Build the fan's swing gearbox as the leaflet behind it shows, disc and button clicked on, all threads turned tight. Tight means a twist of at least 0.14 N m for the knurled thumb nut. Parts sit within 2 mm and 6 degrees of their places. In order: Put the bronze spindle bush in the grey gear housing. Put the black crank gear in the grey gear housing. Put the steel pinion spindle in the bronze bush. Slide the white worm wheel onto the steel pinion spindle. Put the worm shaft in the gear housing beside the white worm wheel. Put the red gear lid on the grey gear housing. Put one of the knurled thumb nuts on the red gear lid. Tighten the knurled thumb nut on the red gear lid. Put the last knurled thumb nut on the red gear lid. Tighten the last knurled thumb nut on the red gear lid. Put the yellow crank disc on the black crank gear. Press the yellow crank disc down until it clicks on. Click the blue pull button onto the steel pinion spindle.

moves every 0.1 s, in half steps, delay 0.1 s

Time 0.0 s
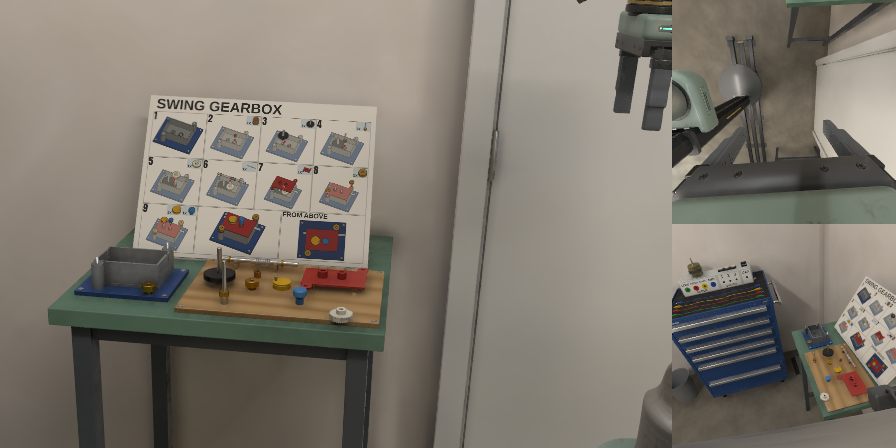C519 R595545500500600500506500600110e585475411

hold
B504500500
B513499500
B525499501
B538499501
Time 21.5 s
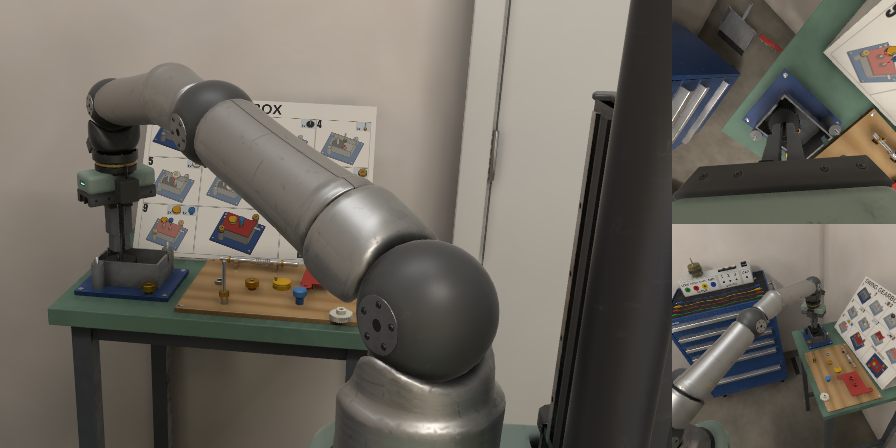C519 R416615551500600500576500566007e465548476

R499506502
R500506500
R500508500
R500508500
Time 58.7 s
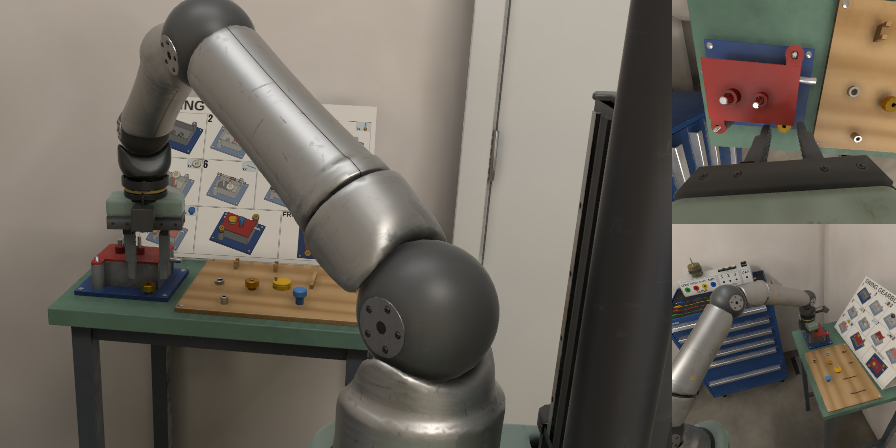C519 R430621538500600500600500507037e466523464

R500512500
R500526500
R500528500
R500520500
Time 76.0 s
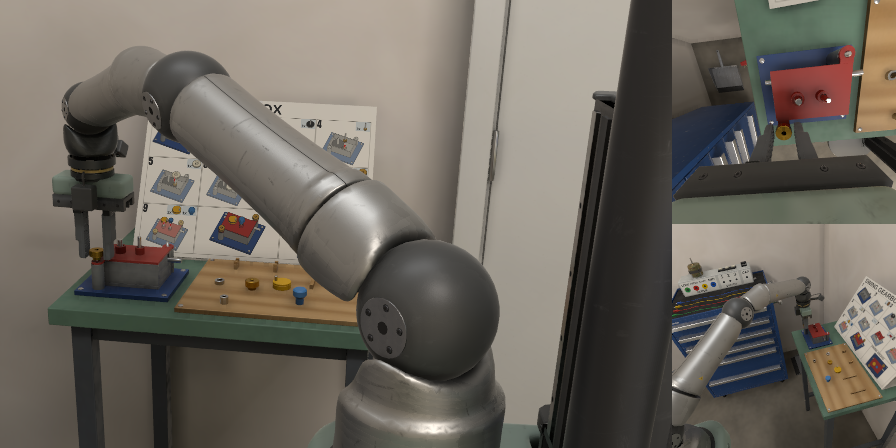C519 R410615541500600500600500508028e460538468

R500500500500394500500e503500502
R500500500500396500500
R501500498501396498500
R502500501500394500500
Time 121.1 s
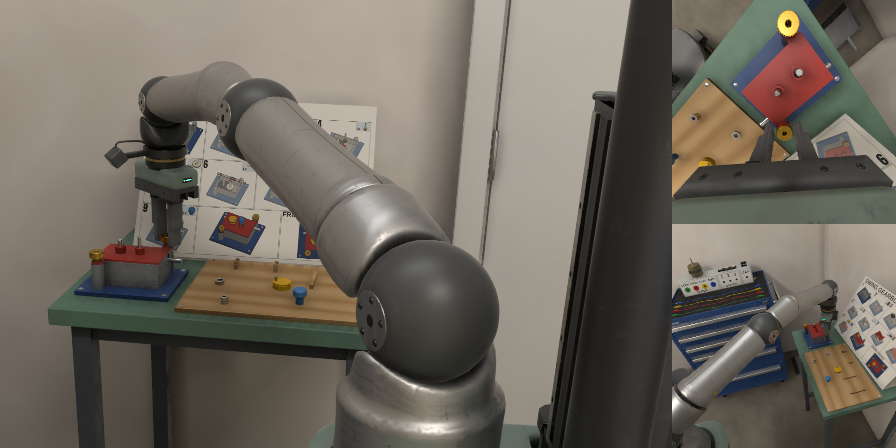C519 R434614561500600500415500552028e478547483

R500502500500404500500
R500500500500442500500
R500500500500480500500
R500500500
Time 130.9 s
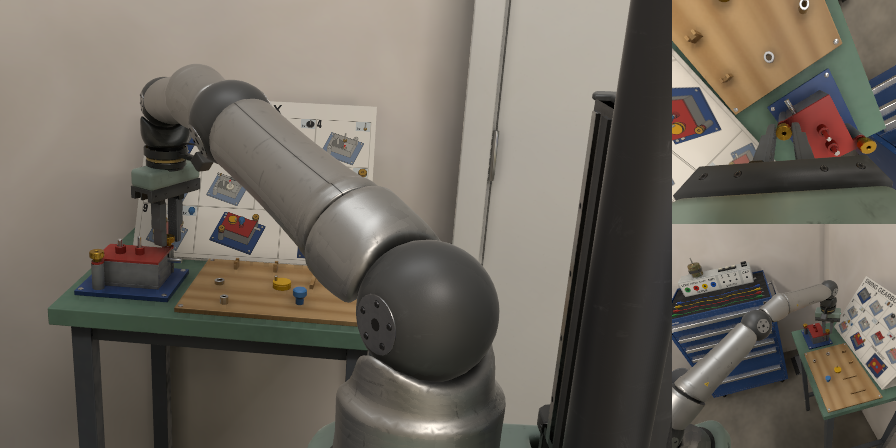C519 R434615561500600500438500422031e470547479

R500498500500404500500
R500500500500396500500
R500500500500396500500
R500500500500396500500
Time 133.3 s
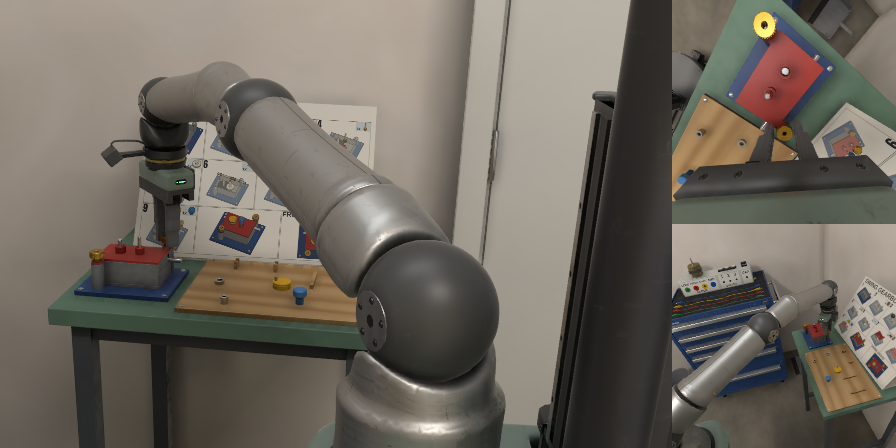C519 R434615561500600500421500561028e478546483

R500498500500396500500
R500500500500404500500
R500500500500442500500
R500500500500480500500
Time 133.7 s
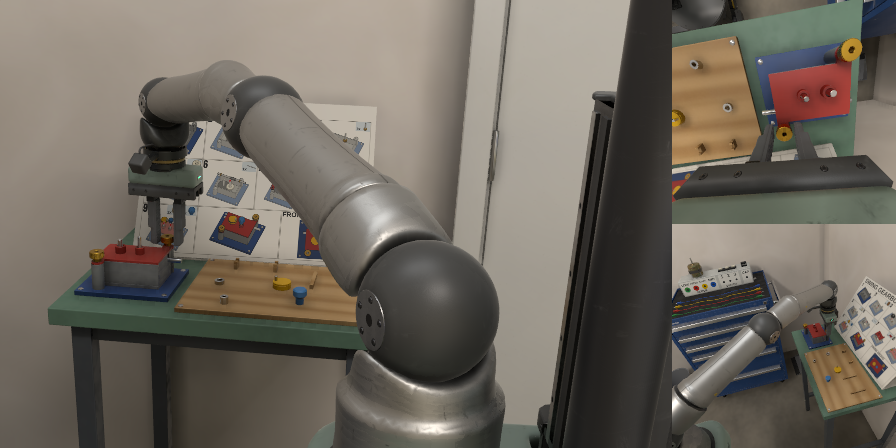C519 R434615561500600500400500503028e479546484

hold
hold
R500500500500544500492
R500500500500588500500
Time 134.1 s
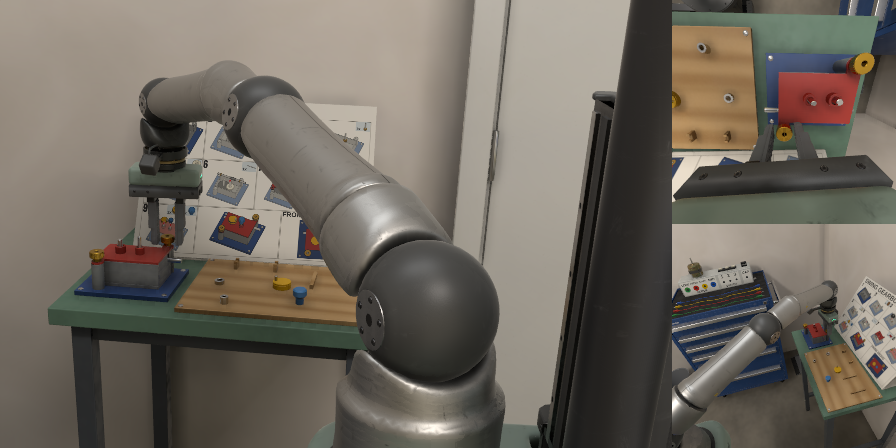C519 R433615561500600500401500513021e479546483

R502498501500602500500
R502498501500602500500
R502498501500602500500
R503498499500604500500
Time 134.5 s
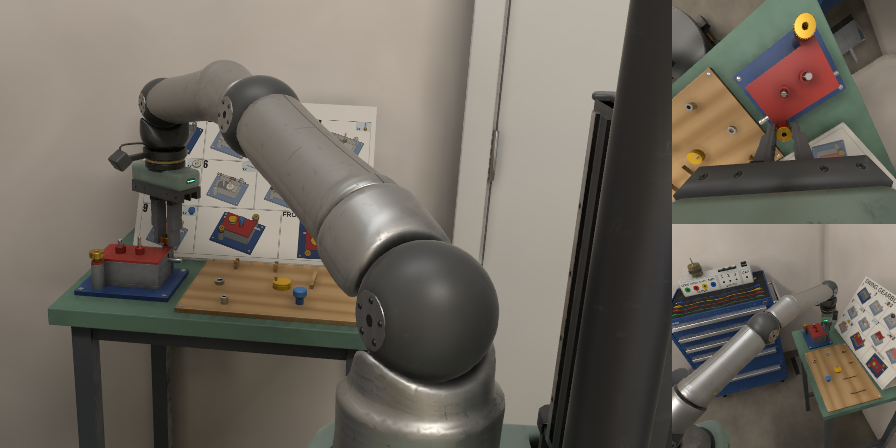C519 R433615561500600500431500572021e477546483

R503498499498604499500
R503498499498604499500
R503498499500604500500
R503498499500602500500
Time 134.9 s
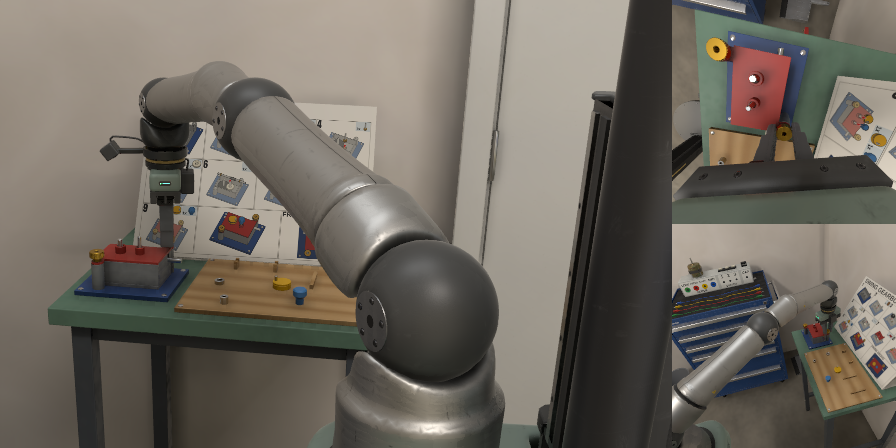C519 R433615562499600500512500599021e476546482

R501498498498602499500
R501500498498602499500
R501500498500604500500
R501500498500604500500
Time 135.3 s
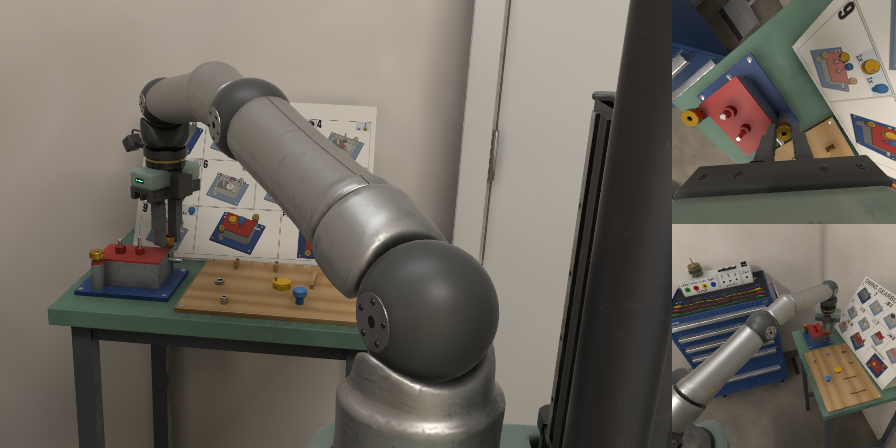C519 R433615562500600500572500570021e475546481

R501500498498604499500
R501500498498602499500
R501500498500602500500
R501500498500604500500
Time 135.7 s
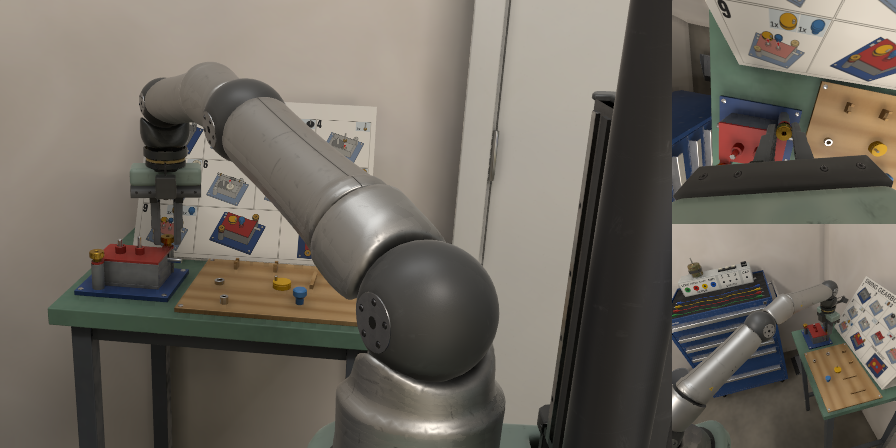C519 R433615562500600500599500489021e473546481

R501498498498604499500
R501498498498602499500
R501500498500602500500
R501500498500604500500
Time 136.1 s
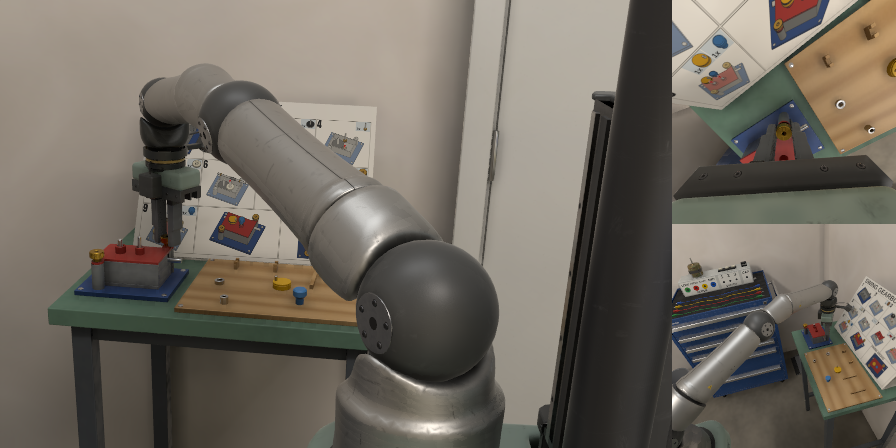C519 R433615562500600500562500422021e472547480

R501498498500604500500
R501498498500602500500
R501498498500602500500
R501498498500604500500
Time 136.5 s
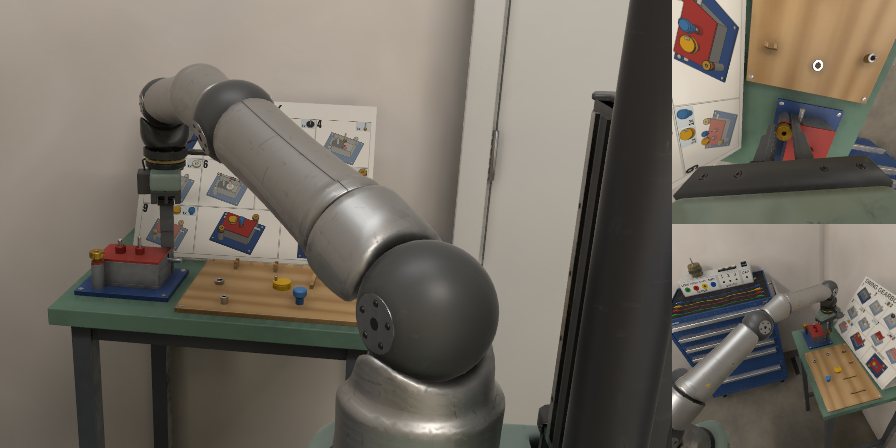C519 R433615562500600500489500401021e471547479

R501498498500604500500
R501498498500588500506
R501498498498516499500
R501498498498438499500
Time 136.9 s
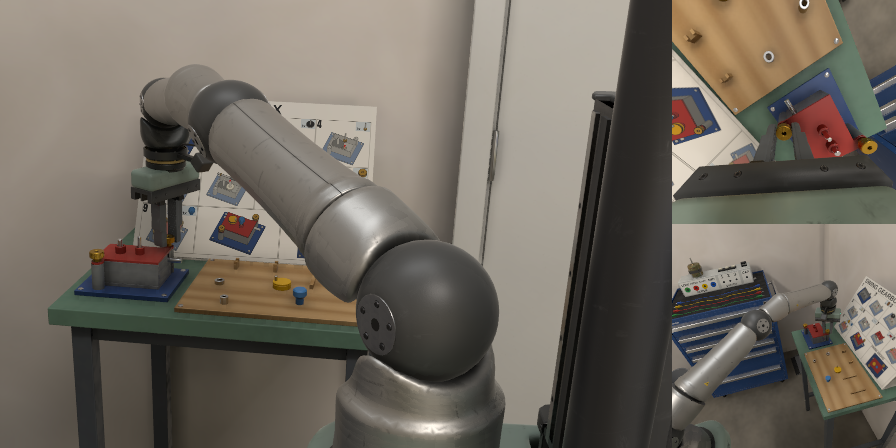C519 R434615561500600500442500419027e470548479

R500502500500404500500
R500500500500398500500
R500500500500396500500
R502502501500396500500
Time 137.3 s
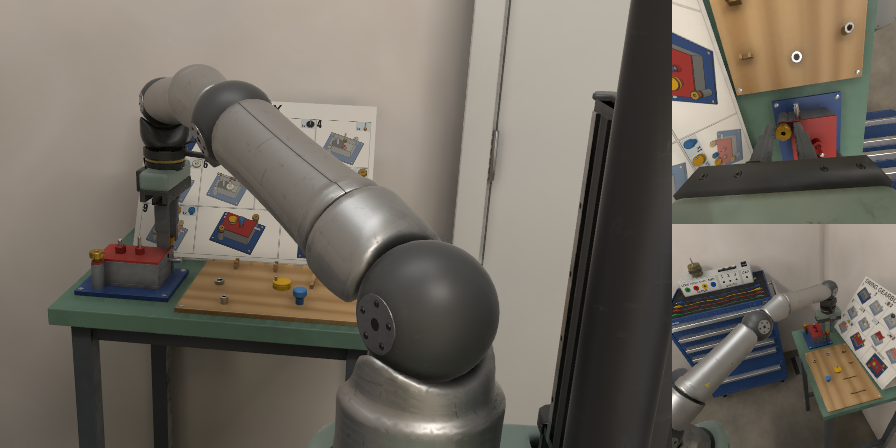C519 R433615561500600500504500400027e471547480

R500500500500396500500
R500500500500398500500
R500500500500398500500
R500500500500396500500
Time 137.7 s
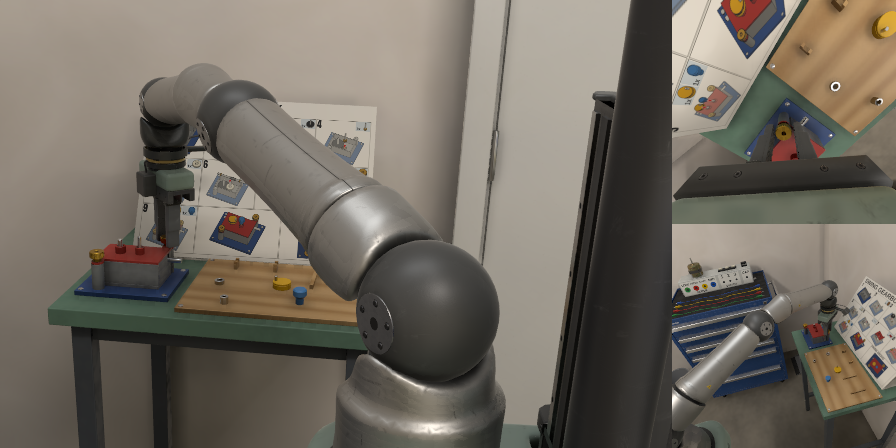C519 R434615561500600500580500439027e472547480

R500500500500396500500
R500500500500398500500
R500500500500398500500
R500500500500396500500
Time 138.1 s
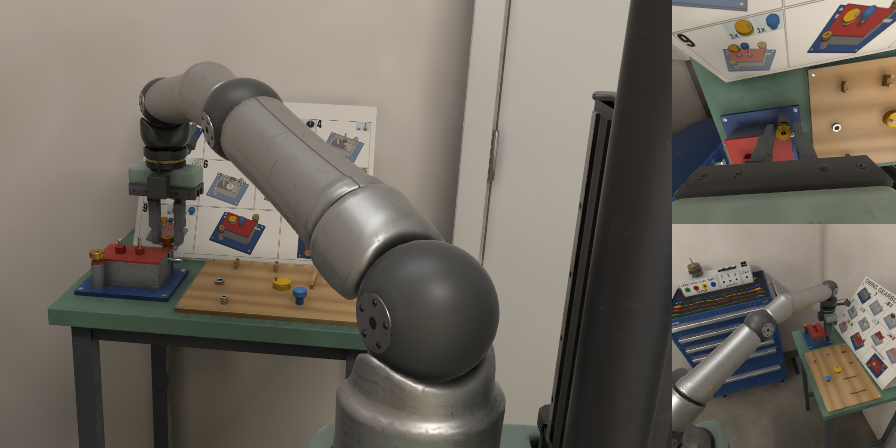C519 R434615561500600500599500513027e474547481

R500500500500396500500
R500500500500398500500
R500500500500398500500
R500500500500396500500
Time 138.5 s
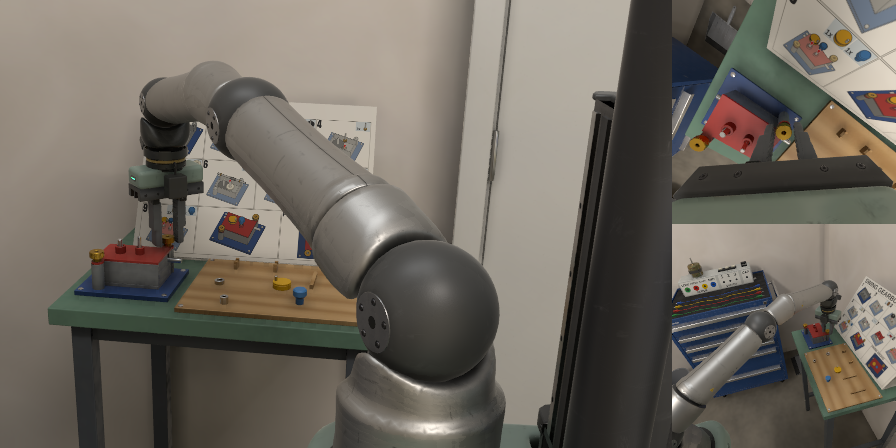C519 R434615561500600500568500573027e475547482

R500500500500398500500
R500500500500398500500
R500500500500396500500
R500500500500396500500
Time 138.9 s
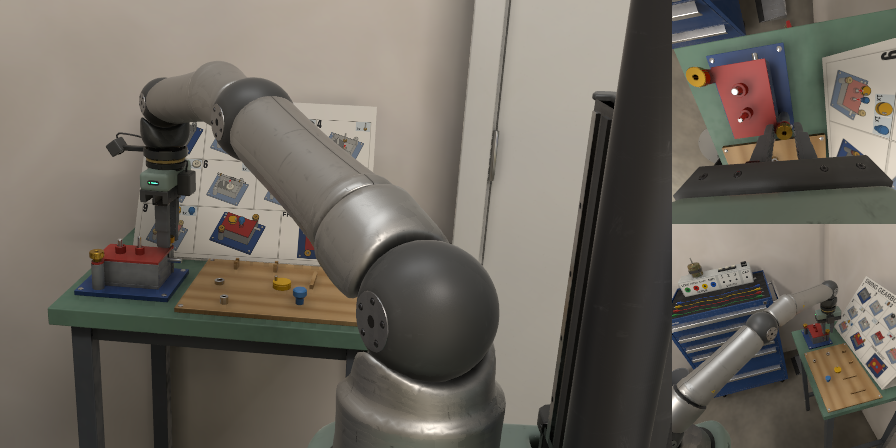C519 R434615561500600500487500599027e477547482

R500500500500398500500
R500500500500398500500
R500500500500396500500
R500500500500396500500
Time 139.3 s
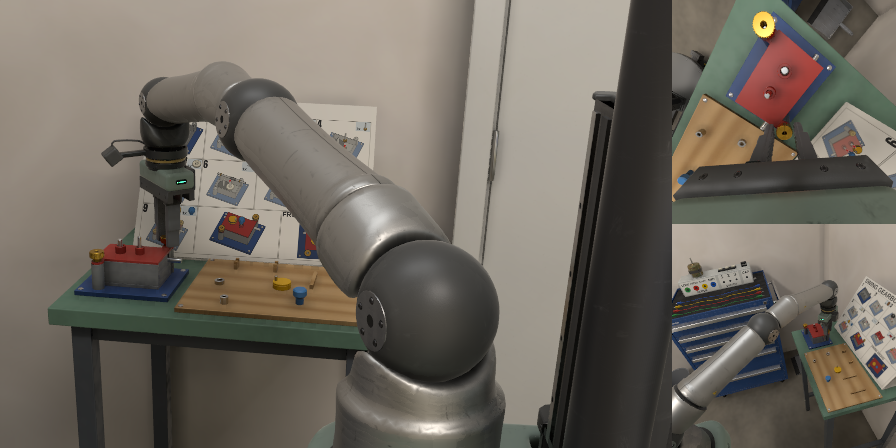C519 R434615561500600500421500561027e478547483

R500500500500398500500
R500500500500404500500
R500500500500440500500
R500500500500480500500
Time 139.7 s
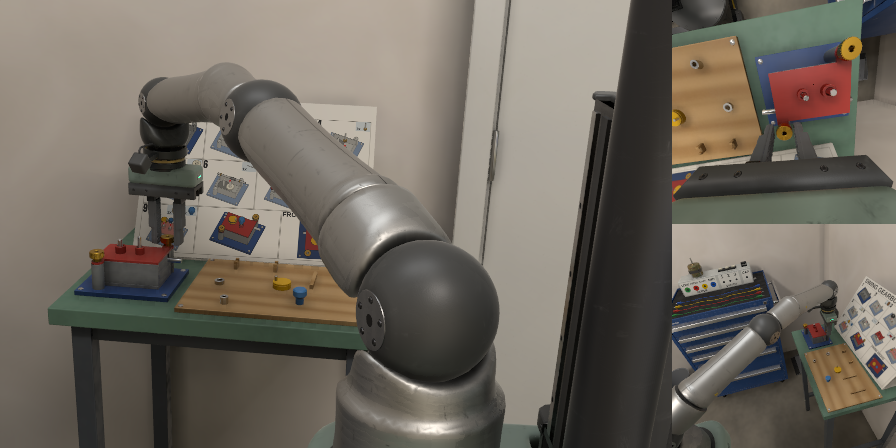C519 R434615561500600500400500501027e479547484

hold
hold
R500500500500544500493
R500500500500588500500
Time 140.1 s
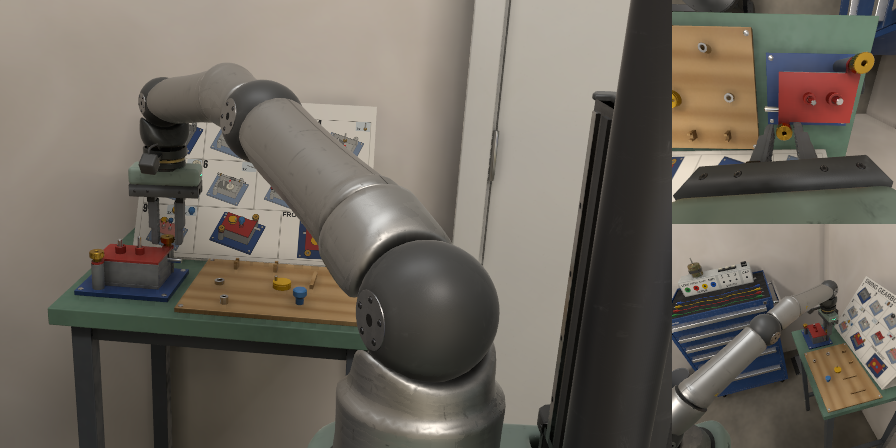C519 R433615561500600500401500513021e478547484

R500500500500602500500
R501500498500602500497
R501500498501604498500
R503500499501604498496
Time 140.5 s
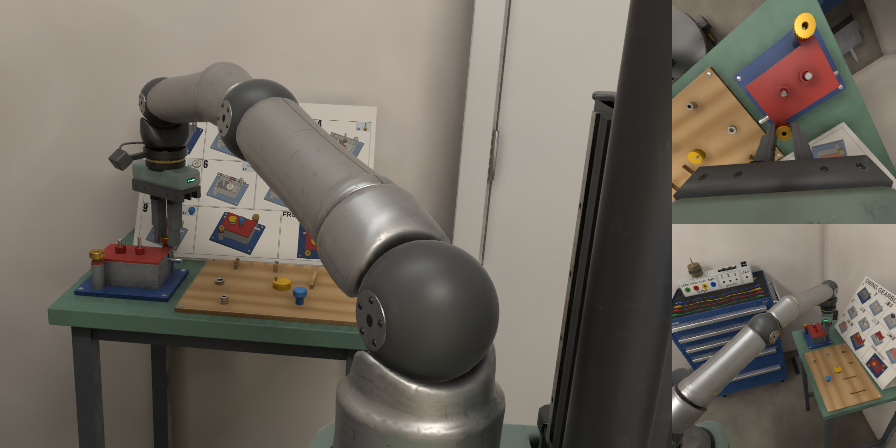C519 R433615561500600500431500572021e477547483

R503500499500602500508
R503500499500604500500
R503500499500604500500
R501500498498602499500
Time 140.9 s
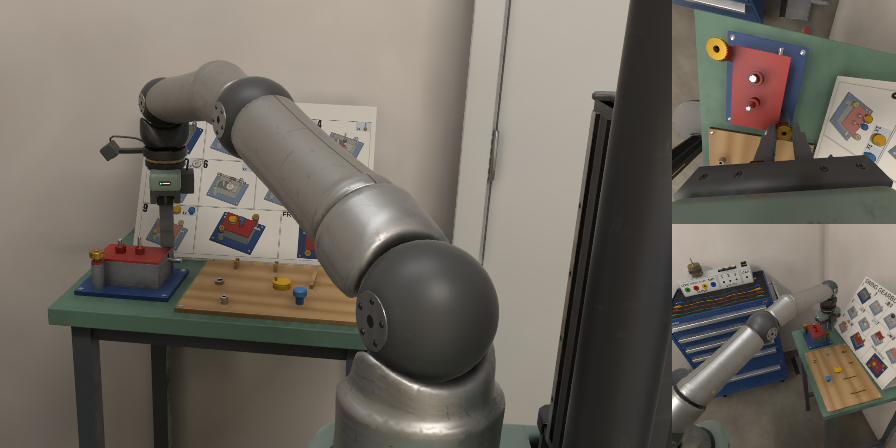C519 R433615562500600500502500600021e476546482

R501500498498602499500
R501500498498604499500
R501500498500604500500
R501500498500604500500
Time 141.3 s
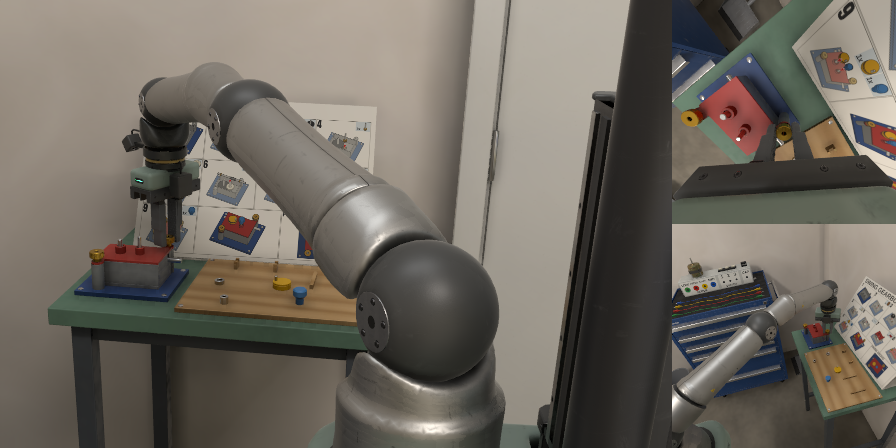C519 R433615562500600500579500562021e475547481

R501500498498604499500
R501500498498602499500
R501502498500602500500
R501502498500602500500
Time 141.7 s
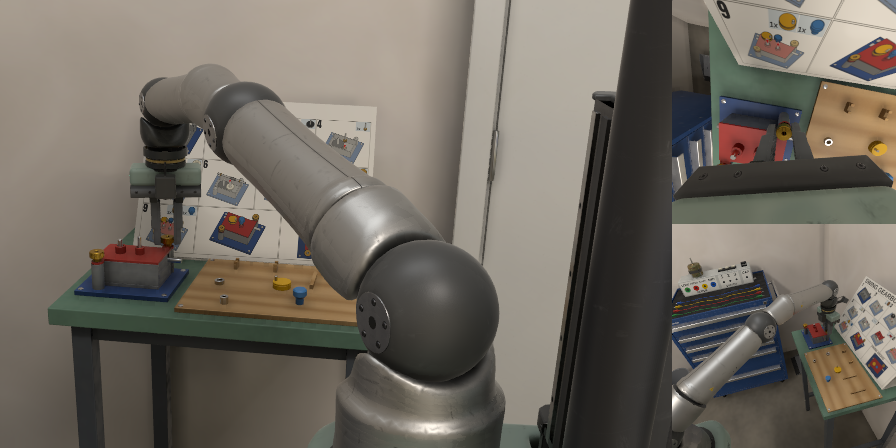C519 R433615562500600500599500488021e473547481

R501502498500604500500
R501502498498604499500
R501502498498602499500
R501502498500602500500
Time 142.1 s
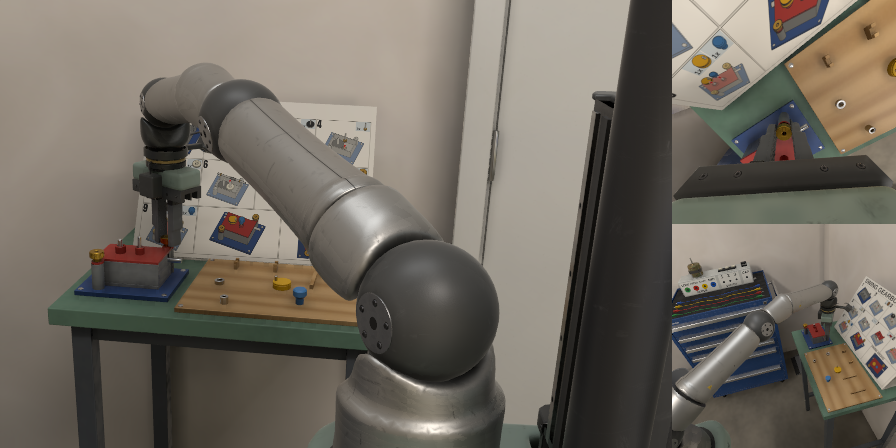C519 R434615562500600500569500428021e472548480

R501502498500604500500
R501502498500604500500
R501502498498602499500
R501502498498602499500
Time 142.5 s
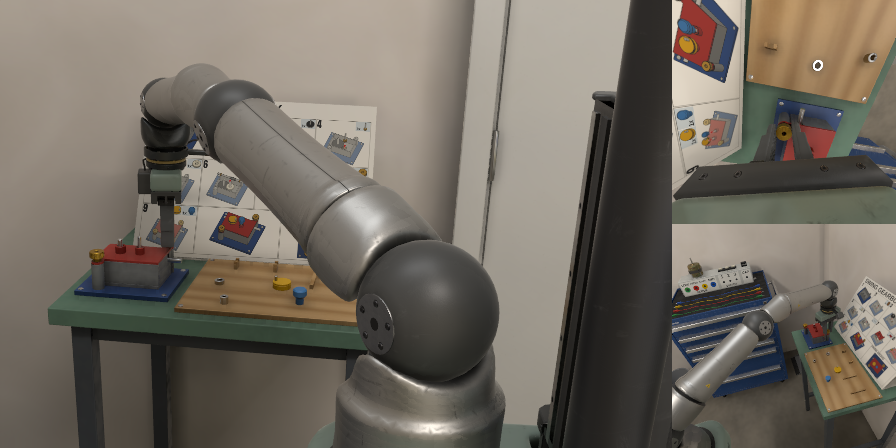C519 R434615562499600500488500401021e471548479

R501502498500604500500
R501502498500590500510
R501502498500514500507
R500502500500436500500
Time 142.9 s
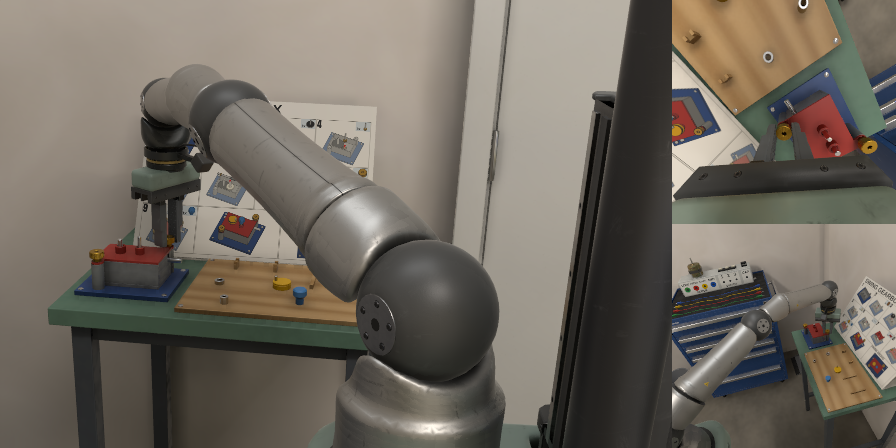C519 R434615561499600500438500422031e470547479

R499498502500400500500
R500500500501394498500
R500500500501394498500
R500498500500394500500
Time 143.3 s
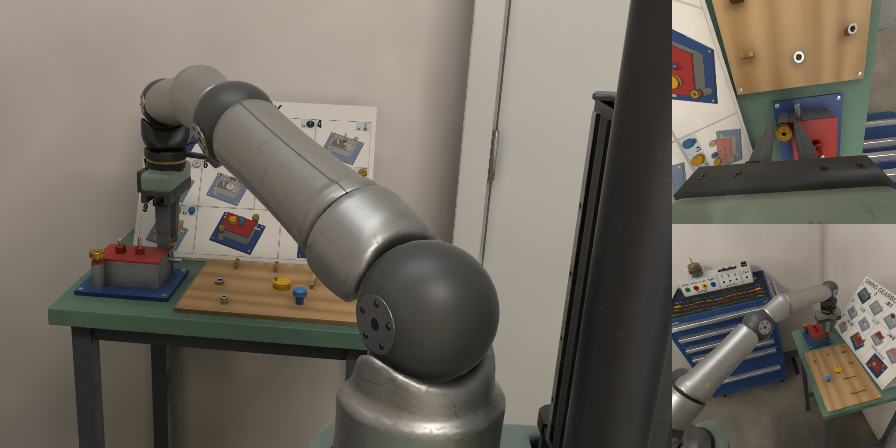C519 R434615561500600500506500400028e471547479

R502502501500394500500
R500500500500394500500
R498500499500394500500
R500500500500394500500
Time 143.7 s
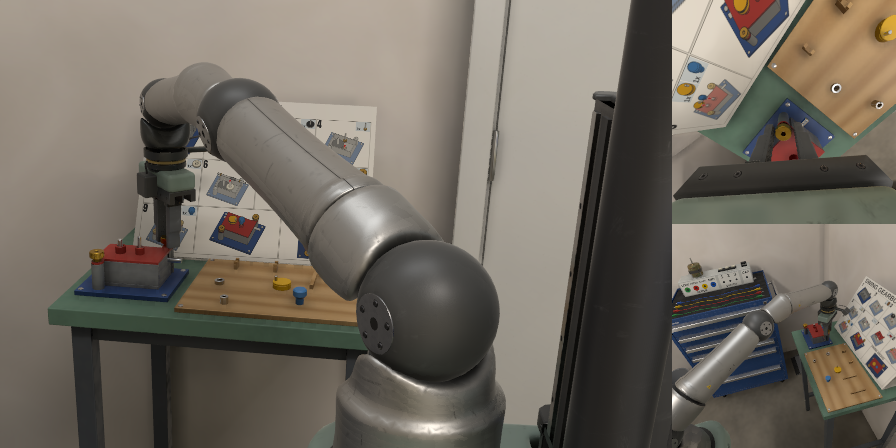C519 R434615561500600500582500443028e473547480

R500498500500394500500
R500500500500392500500
R500502500500394500500
R501500498500394500500
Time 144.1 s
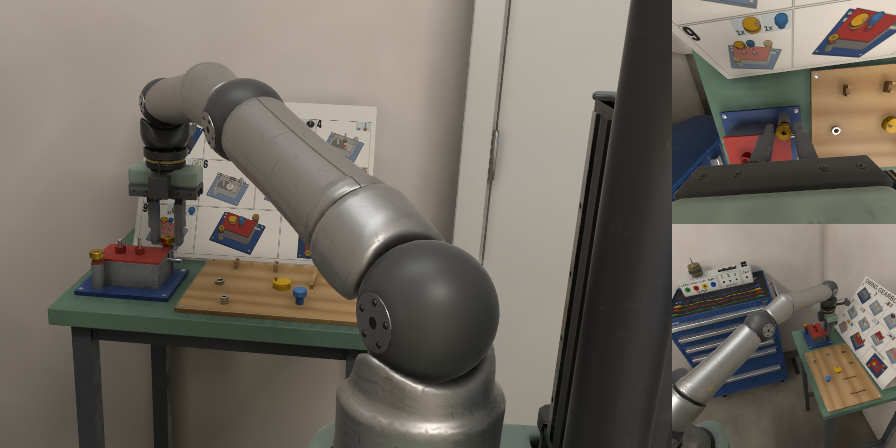C519 R433615561500600500598500521028e474547481

R500500500501394498500
R500500500501394498500
R500500500500394500500
R500498500500394500500
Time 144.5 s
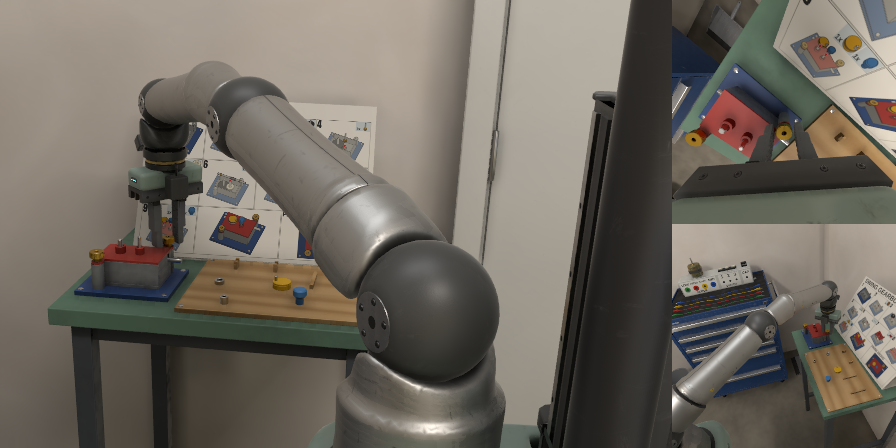C519 R433615561500600500561500579028e475546482

R500500500500394500500
R500500500500394500500
R500500500500394500500
R500500500500394500500
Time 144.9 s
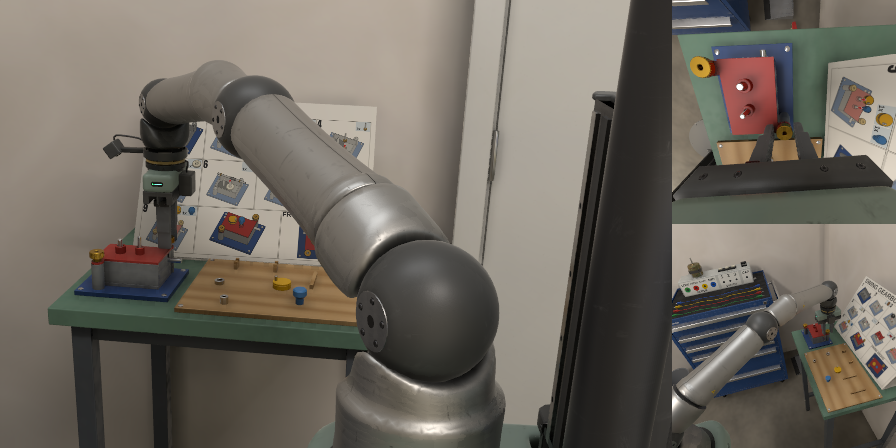C519 R434615561500600500485500599028e477546482

R500500500500394500500
R500500500500394500500
R500500500500394500500
R500500500500394500500
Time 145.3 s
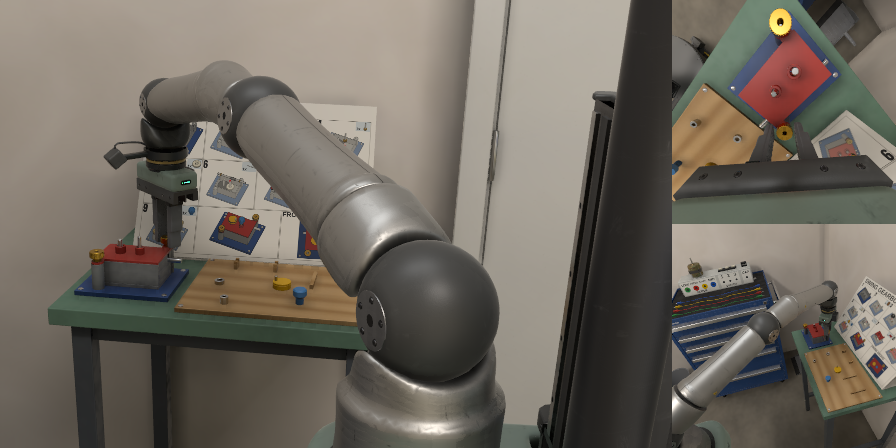C519 R434615561500600500413500549028e478547483

R500500500500394500500
R500500500500400500500
R500502500502438501500
hold
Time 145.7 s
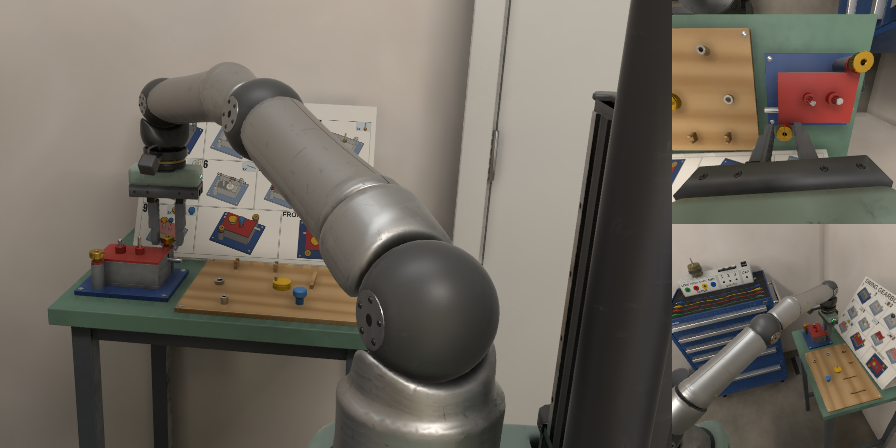C519 R434615561500600500401500487028e480546484

R500498500500498500500
hold
hold
R498500499500544500487
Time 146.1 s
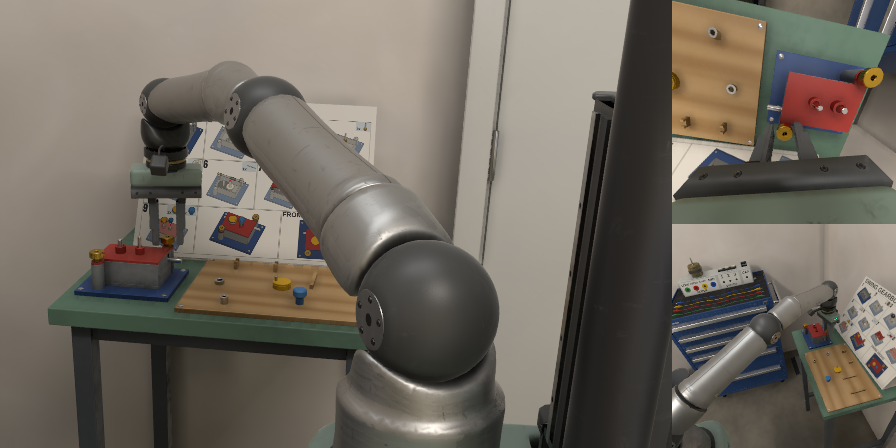C519 R434615561500600500401500483028e480546484

R498502499500590500500
R500500500500604500500
R502500501500606500500
R502500501500606500500
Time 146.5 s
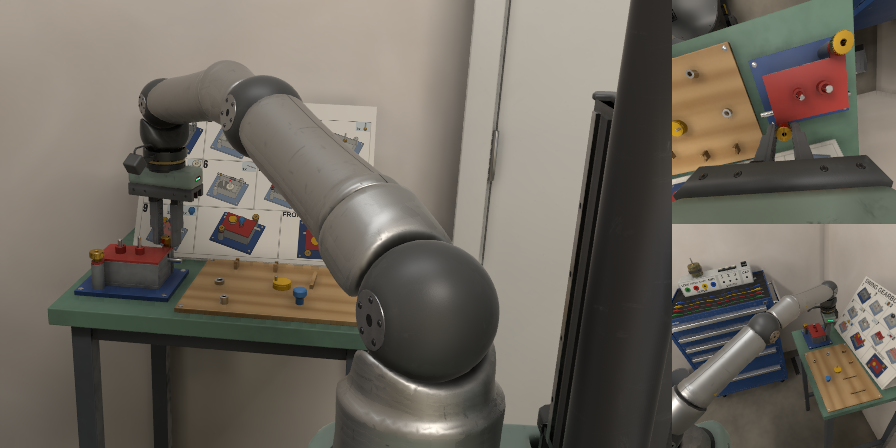C519 R433615561500600500416500554021e478546483

R502500501500602500492
R503500499500576500500
R503500499500550500500
R503500499498538499500
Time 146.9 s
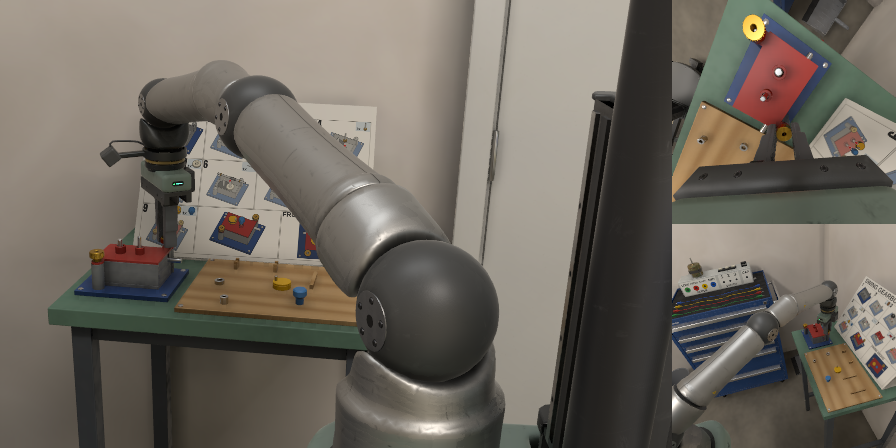C519 R433615562500600501459499591020e477546482

R503500499498536499500
R503500499500536500500
R503500499500534500500
R500500500500490500500
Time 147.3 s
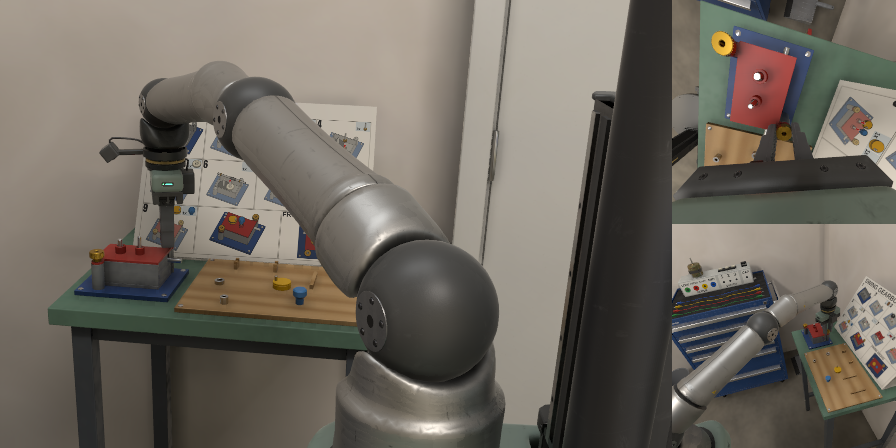C519 R433615562500600500482499598020e477546482

hold
hold
hold
R500500500500498500500
R500500500500512500500
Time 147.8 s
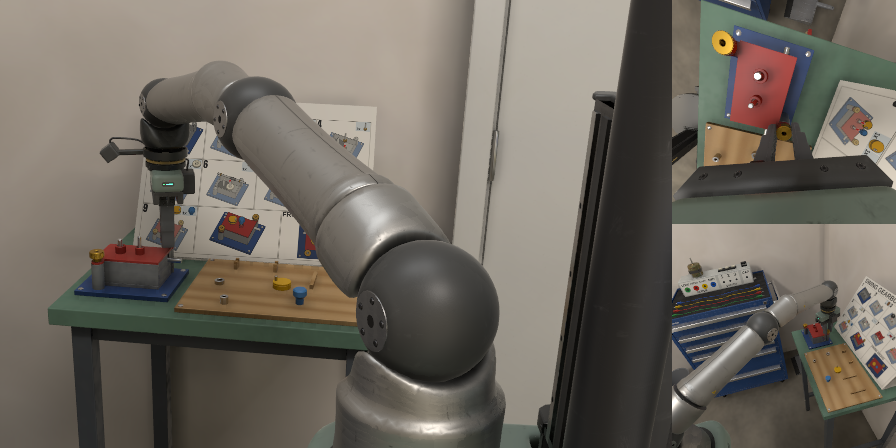C519 R433615562500600500475500597020e477546482

R500500500500544500500
R500500500500572500500
R500500500498584499500
R500500500498586499500
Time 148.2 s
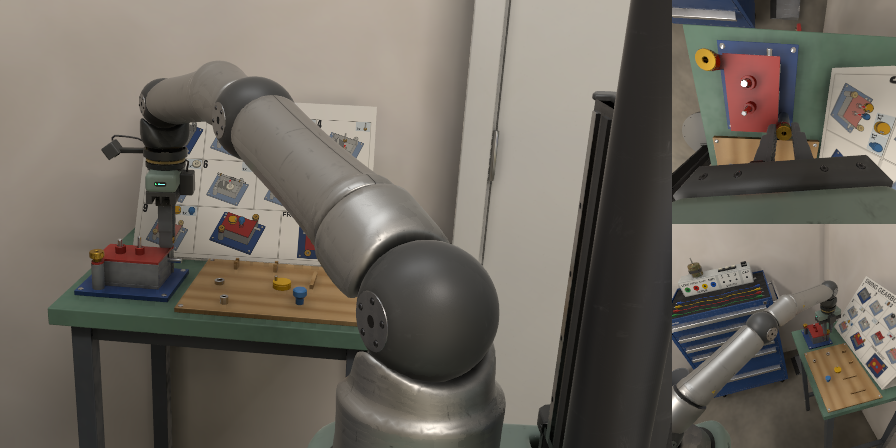C519 R433615562500600500520500598020e476547482

R500500500500586500500
R501500498500586500500
R500500500500586500500
R498500499500586500500
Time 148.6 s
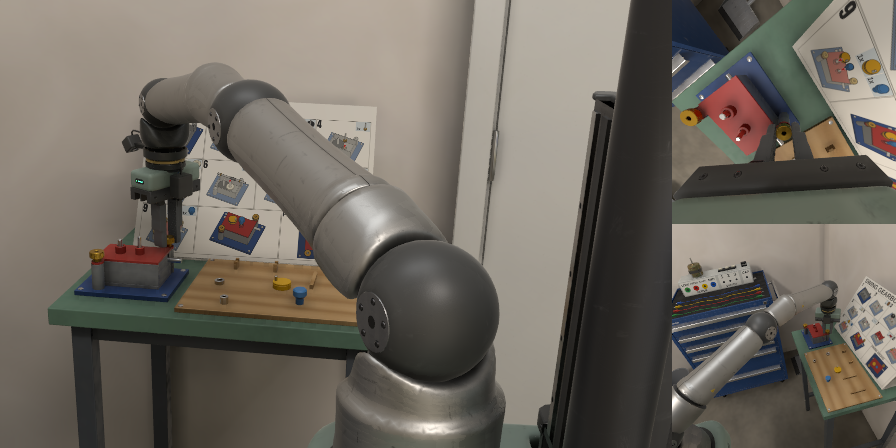C519 R434615562500600500569500573021e475547482

R500500500500586500500
R500500500500572500500
R500500500500538500500
hold
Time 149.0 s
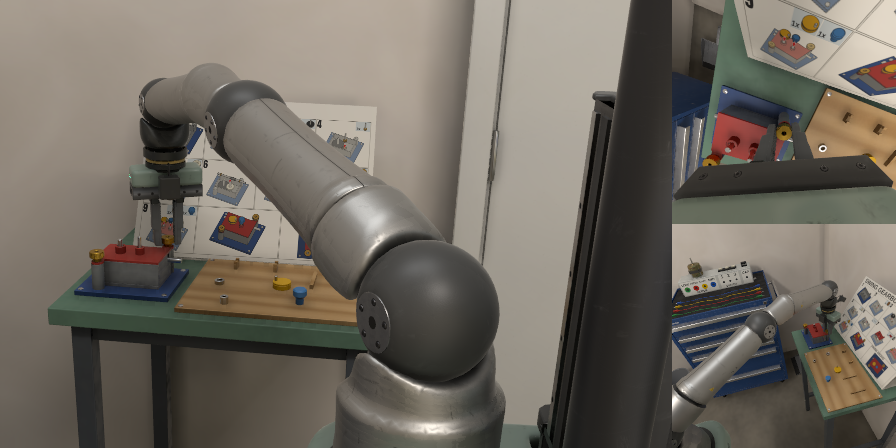C519 R433615562500600500597500526021e474547481

R500500500500504500500
hold
hold
R500500500500502500510
hold
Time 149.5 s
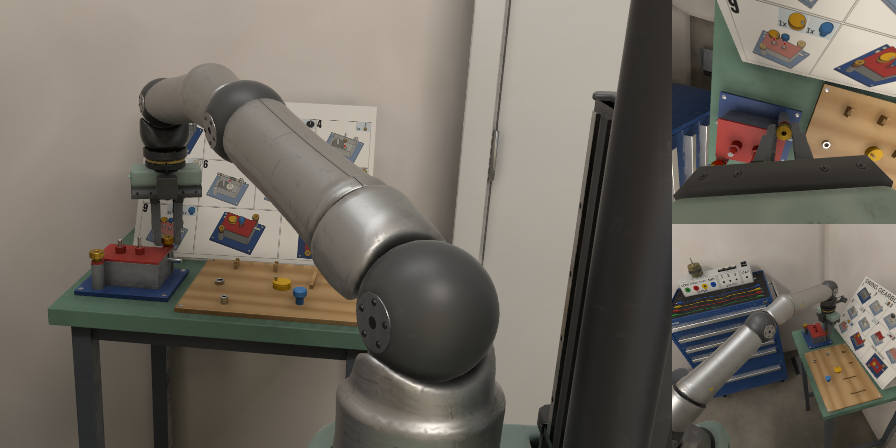C519 R433615562500600500597500524030e474547481

hold
hold
R500488500
R500460500
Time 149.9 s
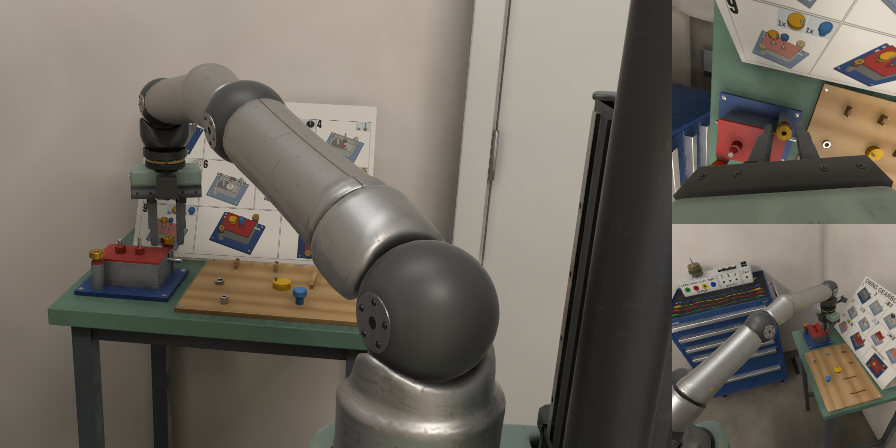C519 R433614562500600500597500523030e474547481

R511446497500494500500
R538462490498480499500
R560486484498468499514
R569506480499462497500
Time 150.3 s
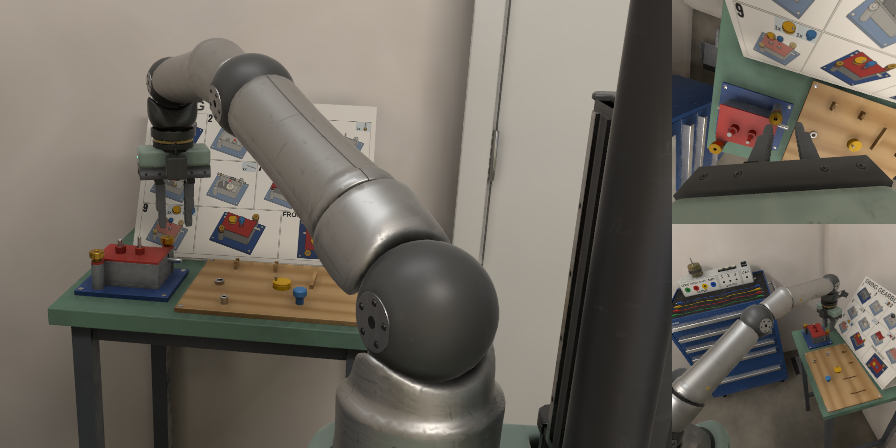C519 R443607559501600499592500540044e478535479

R572516479498462496500
R571520481498462496500
R571520481497462498500
R571520481497462498500
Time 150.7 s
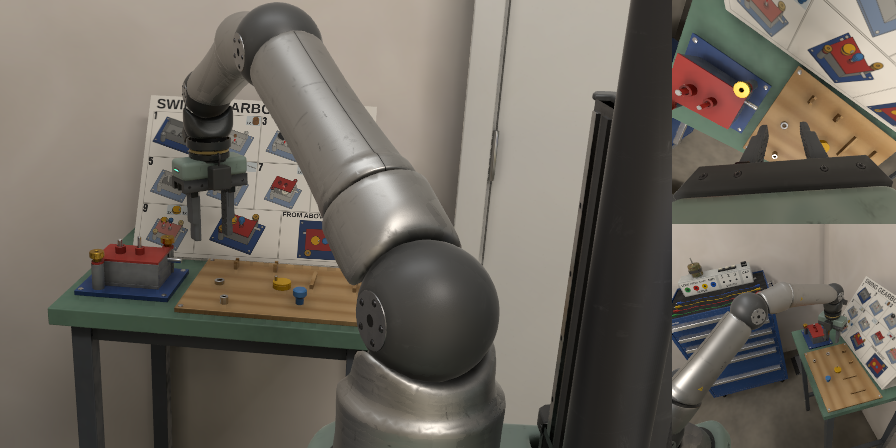C519 R457611555503600498579499562044e485523476

R571520481497462498500
R569520480497462498500
R568520482498464499500
R566520483498466499500
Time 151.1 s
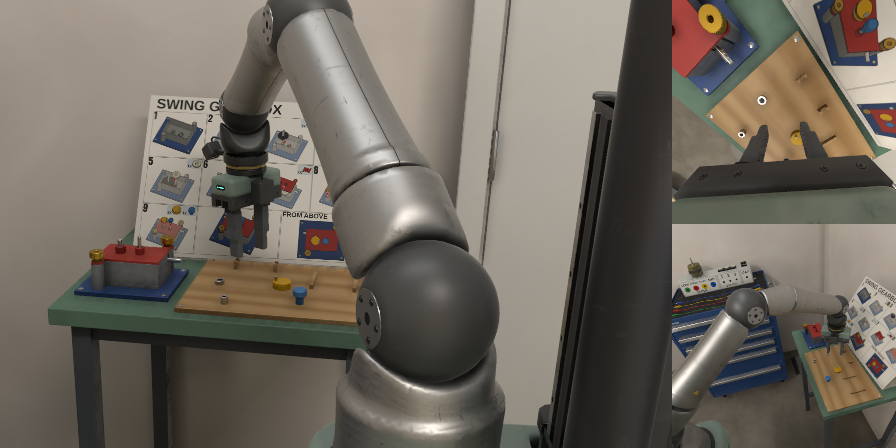C519 R472615551505600497558499582044e493516475

R556520484497470498500
R538522490497480498500
R522522494498490499500
hold
